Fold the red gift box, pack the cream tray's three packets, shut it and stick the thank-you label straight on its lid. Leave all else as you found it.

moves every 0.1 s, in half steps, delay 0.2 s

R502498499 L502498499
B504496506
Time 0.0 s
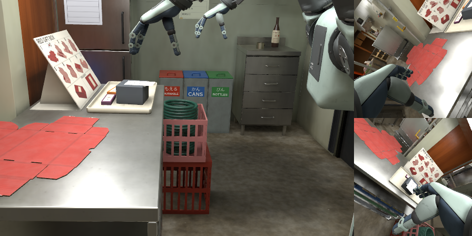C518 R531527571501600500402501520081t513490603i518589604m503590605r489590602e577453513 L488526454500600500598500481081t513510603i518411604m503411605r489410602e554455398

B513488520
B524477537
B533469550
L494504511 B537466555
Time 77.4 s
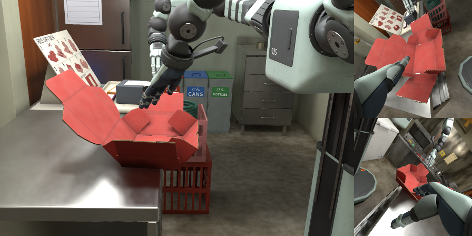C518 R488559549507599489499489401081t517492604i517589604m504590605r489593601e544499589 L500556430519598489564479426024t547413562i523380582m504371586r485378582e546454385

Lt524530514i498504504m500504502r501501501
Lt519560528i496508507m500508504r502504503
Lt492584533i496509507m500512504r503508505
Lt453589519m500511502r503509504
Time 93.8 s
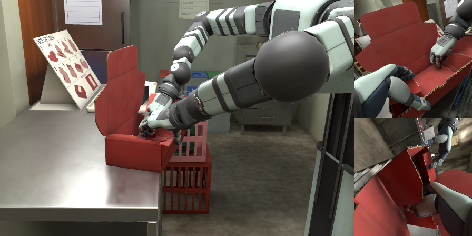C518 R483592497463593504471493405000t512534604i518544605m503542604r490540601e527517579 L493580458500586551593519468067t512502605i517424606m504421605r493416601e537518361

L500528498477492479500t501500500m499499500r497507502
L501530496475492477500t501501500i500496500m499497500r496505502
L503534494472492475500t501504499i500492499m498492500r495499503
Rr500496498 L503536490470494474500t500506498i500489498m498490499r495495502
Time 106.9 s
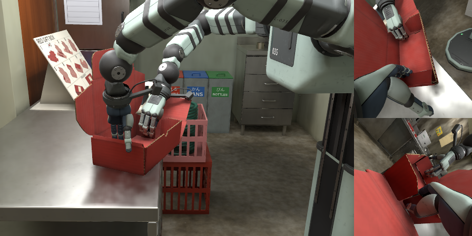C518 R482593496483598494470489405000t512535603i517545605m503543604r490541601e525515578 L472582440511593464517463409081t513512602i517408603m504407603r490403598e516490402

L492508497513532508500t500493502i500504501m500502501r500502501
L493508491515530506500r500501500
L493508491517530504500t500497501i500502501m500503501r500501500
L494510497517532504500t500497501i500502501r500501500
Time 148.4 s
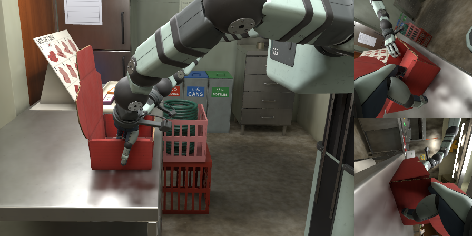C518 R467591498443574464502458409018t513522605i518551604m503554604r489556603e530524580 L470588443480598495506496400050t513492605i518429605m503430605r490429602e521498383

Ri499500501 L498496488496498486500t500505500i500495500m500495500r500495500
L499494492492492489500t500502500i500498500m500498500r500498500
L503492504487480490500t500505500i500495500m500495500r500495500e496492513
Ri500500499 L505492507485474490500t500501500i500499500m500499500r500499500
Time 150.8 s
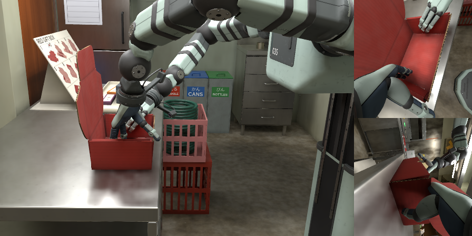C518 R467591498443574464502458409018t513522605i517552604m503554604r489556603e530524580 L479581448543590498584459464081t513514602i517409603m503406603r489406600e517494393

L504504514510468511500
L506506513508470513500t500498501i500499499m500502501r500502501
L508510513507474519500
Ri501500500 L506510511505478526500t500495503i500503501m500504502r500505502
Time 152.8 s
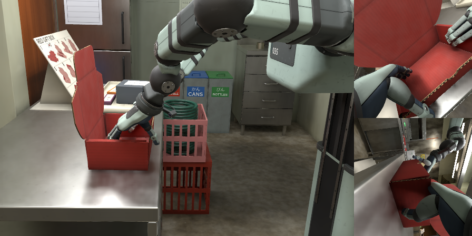C518 R467591498443574464502458409019t513522605i517552605m503554604r489556604e530524580 L475585454511597522599489499081t513515601i518407603m503408604r490407600e517500389

Ri501500499
Rt500502500i501502501m500498501r500493499
Ri501503501m500497501r500492499
Ri500503501r500492499
Rm500495500r500493499
Rm500495500r500499499 Lr499499500
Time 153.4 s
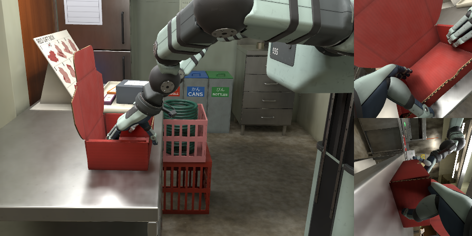C518 R467591498443574465502458409019t513522605i518554605m503553605r489552603e530524580 L475585454511597522599489499081t513513601i518407603m503408604r490407600e517500389

Rm500495500
Rm500495500
Rm500495500 Lt500500501
Rt500508498i500497499m500499499
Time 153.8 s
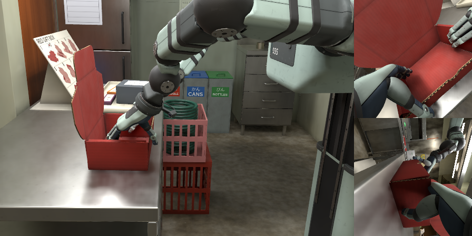C518 R467591498443574464502458409017t513522605i518555605m503547605r489550602e530524580 L475584454511597522599489499081t513513601i518407603m503408604r490406601e517500389

Rt501516496i500493498m500498498r500498499
Rt502523492i500489496m500496496r501497499 Lr499500500
R505528505t502523492
Rt503523492i500494498m501494497
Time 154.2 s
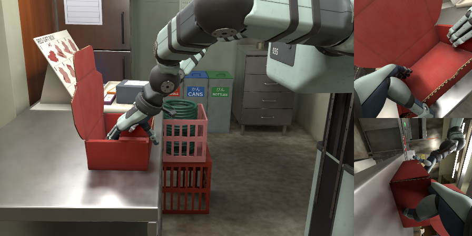C518 R467591498443574465502458409013t512523605i518553604m503546605r489550602e530524580 L475584454511597522599489499081t513515601i518407603m503408604r490406601e517500389

Rr500497499 Lt500497501
hold
Lt500496501r499501500
Lt500496501
Rt502517494i500501501m500496498
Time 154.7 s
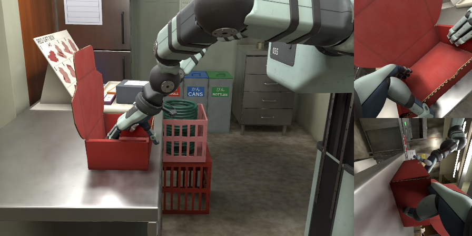C518 R467591498443575466501459409008t512525604i518545602m504546605r489550602e530524580 L475584454511597522599489499081t513514602i518407603m503408604r490407601e517500389

Rt502514496i500503502r500498499 Lt499497500
Rt501512497i500504502m499497499
Rt501510497i500503501m499498499 Lr499499500
Rt501505499i500500499m500499500r500499500 Lt500498500
R503528506501500504500t500501500i500497499m501500500r500500501
R503528508t501500500i500498499r500501500 Lt500499501
Rt500500499m501501500
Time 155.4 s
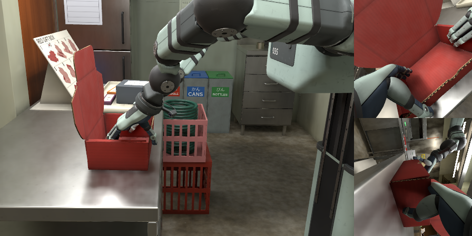C518 R467591498443575465501459409012t512523605i518549603m504546606r489551603e530524580 L475584454511597522599489499081t513511601i518407603m503408604r489407601e517500389

R501528510501502504500i500501500r500501499 Lt500500501
Rt500500499i500502500m500502499r500502500
R502528512t500497500i500504500m500503499r500503500 Lt500501500
Rr500503500
R501524510506500503500t500496500i500505501m500505500r500504500 Lt499501500
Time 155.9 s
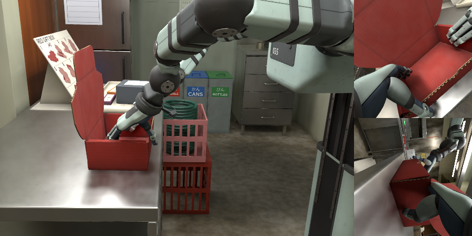C518 R467591498443574465500458409013t512522604i518549603m504548605r489552602e530524580 L475584454511597522599489499081t513512602i518407603m503408604r489407601e517500389

R503518506513500504500t500496501i500511502m500511501r500507500
R503512504515500504500t500498500i500514502m499510501
R502508500517500504500i500513501
R502502498517500504500i500509500
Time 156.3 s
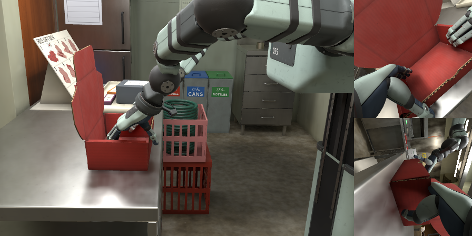C518 R467590498443576469500462408023t512519604i518556604m504553605r489557602e530523580 L475585454511597521599488499081t512515601i518407603m503408604r489407601e517500389

R503496496517500504500
R503496494520500501500t501497500i500499500m500503499r500503500
R505496491526500500500i500496500e485490490 Lt501499500r501500500
R507498491532500500500i500495500m500503500e480488487
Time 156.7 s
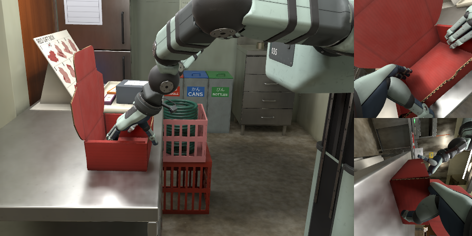C518 R467590499442578477500472404034t512518604i518569605m503560606r489561602e529520581 L474585454512597521599488499081t512514602i518407603m503408604r489407601e517500389

R507498493534498499500t500499500i500496500 Lt501499500
R503496496526500499500
hold
Lt500501500
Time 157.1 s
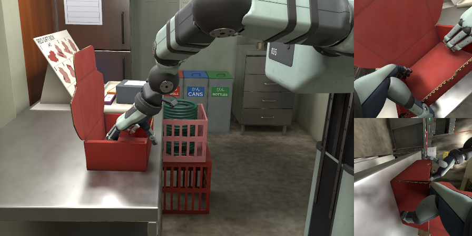C518 R467590498442582495501494400036t513515604i518565605m503563605r489564602e526517578 L474584454511597522599488499081t513513602i518407603m503408604r490407601e517500389

hold
hold
hold
hold
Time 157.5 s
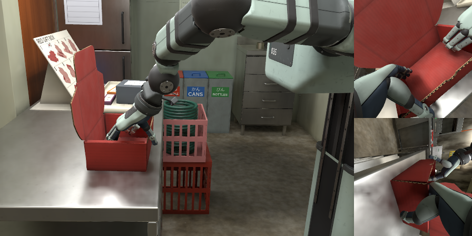C518 R467590498443582499500499400036t513515604i518564605m503564605r489564602e524516577 L474585454511597522599488499081t513514602i518407603m503408604r490407601e517500389

R504498497
hold
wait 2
L504494497499508490500t500502498i500498498m500497498r500498499
R502500498 L507490495497516478500t500500499i500500499m500499500r500500499
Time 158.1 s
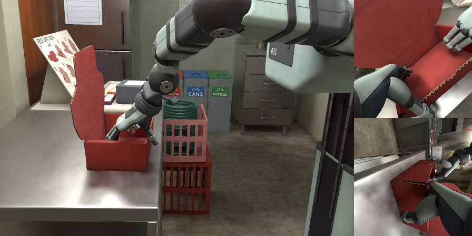C518 R468589498443582499501499400036t513515604i518564605m503564605r489564602e524516577 L474585454511597522599488499081t513514602i518407603m503408604r490407601e517500389

L509488495497520474500t500504498i500497498m500496498r500496498
L511490494497522476500t500501500m500499500r500499499
L507492491493526481500t500505498i500493496m500496497r500495497
L502494488492530487500t500503498i500493496r500497498
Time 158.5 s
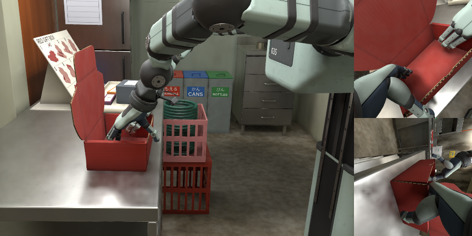C518 R467590497443582499500499400036t513515604i518564605m503564605r489564602e524516577 L476583453526595518597476490081t513515601i517409603m503406603r490406600e517498390

L498494486490532489500i500494496
L498496486491534491500t500498501i500499499m500502501r500502501
L498496486491534491500
L500496484491534493500t500499501i500501500m500501501r500501501
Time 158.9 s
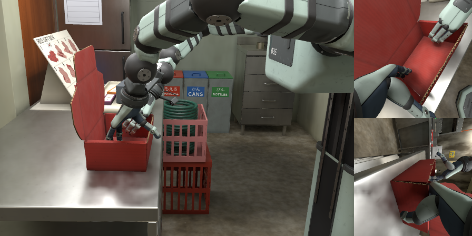C518 R467590497443582499500499400036t513515604i518564605m503564605r489564602e524516577 L476582451540592506589463472081t513519599i517405602m503402600r490401597e517495393

L498498484494534499500t500497501m500502501r500502502
L494500489494536503500t500498501
L494500489497536506500r500502501e497502510
L494500489497536506500
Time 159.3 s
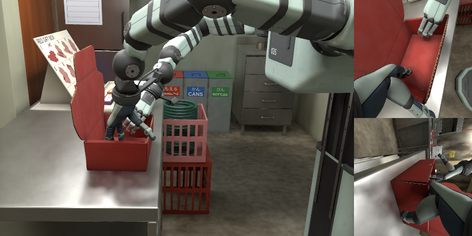C518 R467590498443582499500499400036t513515604i518564605m503564605r489564602e524516577 L476581447543590489577457452081t513517600i517409603m503404602r490403599e516493398

L496500486497534506500
L496500486499534508500t500498501i501500500m500501501r500502501
L500502484501534510500m500499500r500503502
L502500482504534512500t500494502i500505502m500501500r500506502
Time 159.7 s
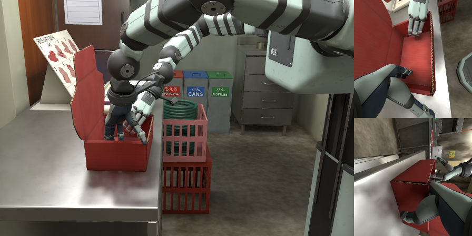C518 R467590497443582499501499400036t513515604i518564605m503564605r489564602e524516577 L473581445534591476563459435081t512515601i517409604m503406602r490405600e516492399

L498502486506534513500t500499501i500501501m500501501r500501501
L495506493508532513500t500497502i500501501m500505503r500503501
L494508497508532513500t500497501i500501500r500504501
L494508499508532515500t500495502i500503500m500506501
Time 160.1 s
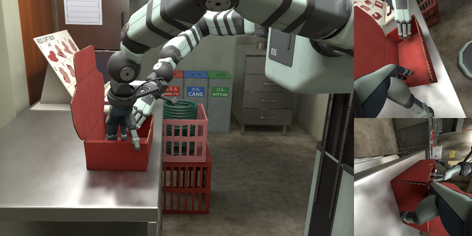C518 R467590497443582499500499400036t513515604i518564605m503564605r489564602e524516577 L472582442519594471547465419081t512512602i518414605m503406603r490410602e517490396

L497508492510532515500i500503500m500506500r500505500
L498506488510532517500t500495501i500504500r500504500
L499506492512530517500t500493501i500504500m500506500r500504500e506518471
L498510498515530518500i500504500m500506500r500504500
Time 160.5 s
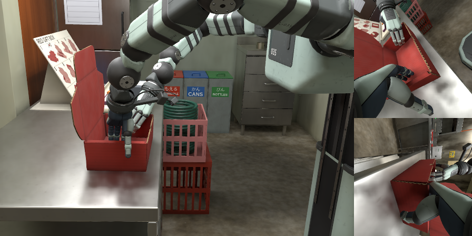C518 R467590498443582499500499400036t513515604i518564605m503564605r489564602e524516577 L470584441502597474529475408081t512508604i518417605m503413605r490414602e518492392

L496512499517530518500t500496500m500506500r500504500
L497510496515528518500t500496500i500503500m500501500r500506500
L500506488512516517500t500489501i500507501m500503501
L504504483512506517500t500499500i500503500m500503500r500501500
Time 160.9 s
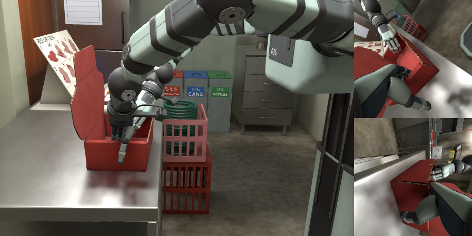C518 R467590497443582499500499400036t513515604i518564605m503564605r489564602e524516577 L468587441483598488507489401068t513501605i517421605m503420605r490420602e520496385

L505504489514502516500t500498500i500504500m500505500r500503500
L504506501512502515500t500500499m500505500r500504500
L503506508512502515500i500504500m500505500
L502506512512500515500t500497500i500504500m500505500r500505500
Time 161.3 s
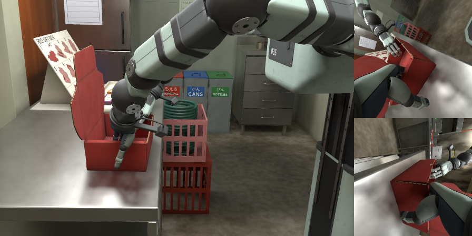C518 R468590497443582499501499400036t513515604i518564605m503564605r489564602e524516577 L468588439472596497502497400060t513497605i517426606m503423605r490423602e523498379

L502504512512500515500t500496500i500504500m500505500r500505500
Rt500501500i500499500m500498500r500498500 L504504512512502515500t500494500i500504500m500505500r500505500
R502498502488500502500t500505500i500495500m500495500r500495500 L503504510512502515500t500497500i500504500m500505500r500505500
R501500504474500501500m500495500 L503506508514500516500t500496500i500506500m500506500r500506500
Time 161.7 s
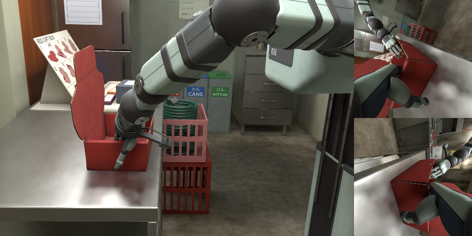C518 R467590497443582499500499400036t513515604i518564605m503564605r489564602e524516577 L468589442462592505501506400052t513494605i517430606m503429605r490429602e524502375

R501500508468502502500i500496500m500496500 L501502504521498517500t500494500i500505500m500505500
R501500506466502503500t500504500 L500500498526498517500t500490500i500506500m500505500r500505500
R501500506468500502500t499500500 L499500492529496518500t500491500i500506500m500505500r500505500
R501502504470500502500t500501500i500499500m500499500r500498500 L499502490528496516500t500496500i500506500m500505500r500505500
